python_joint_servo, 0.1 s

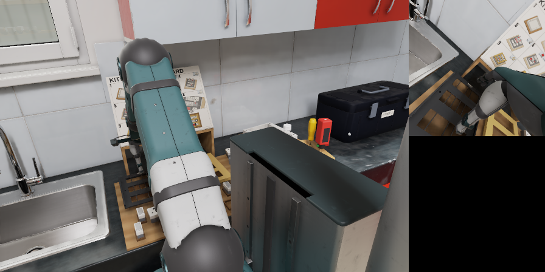R joints 92 42 90 11 0, 51 -657 153, 0 0 -100, -4 -100 0, 96, tips 15 -12 123, 21 106 124, 4 106 125. Torso joints 698. Base. Camera 149 255 652, -34 -84 -42, -91 40 -6
arm.servo_j([1.608, 0.733, 1.565, 0.201, 0.005])
arm.gripper.move(0.096)
arm.move_thumb(0.015, -0.012, 0.123)
arm.move_index(0.021, 0.106, 0.124)
arm.move_middle(0.004, 0.106, 0.125)
torso.move(0.698)
base.move(0.000, 0.000, 0.000)

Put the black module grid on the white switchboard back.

arm.servo_j([1.603, 0.800, 1.547, 0.150, 0.002])
base.move(0.000, 0.000, -0.001)
